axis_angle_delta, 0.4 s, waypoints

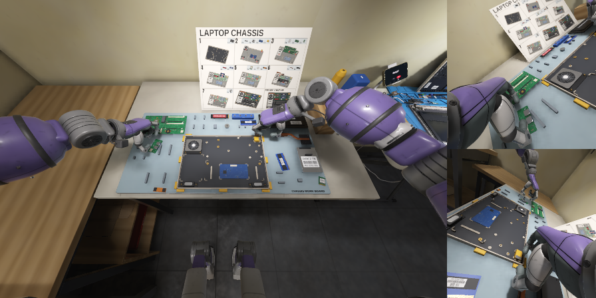R 490 -161 41, -7 1 -100, 16 99 0, 16, tips 17 26 107, 17 68 108, 6 45 67, -10 42 60. L 466 263 37, -4 -11 -99, -96 29 0, 24, tips 16 -20 106, 16 -75 107, 6 -43 74, -10 -40 66. Base. Head 0 60. Camera 161 0 511, 50 0 -87, 0 -100 0

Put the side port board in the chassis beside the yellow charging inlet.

right position: -1.0 -6.5 2.4; rotation: -0.03 -0.06 -1.00 31.1; gripper: 1.6; thumb: 0.0 0.0 0.0; index: 0.0 0.0 0.0; middle: 0.0 -0.1 0.7; ring: 0.0 -0.1 0.6
left position: -0.1 0.1 -0.9; rotation: -0.20 -0.16 0.97 1.1; gripper: 2.4; thumb: 0.1 0.0 0.0; index: 0.0 0.1 0.0; middle: 0.0 0.0 0.1; ring: 0.0 0.0 0.1
base: 0.0 0.0 0.0
head: -0.1 0.0
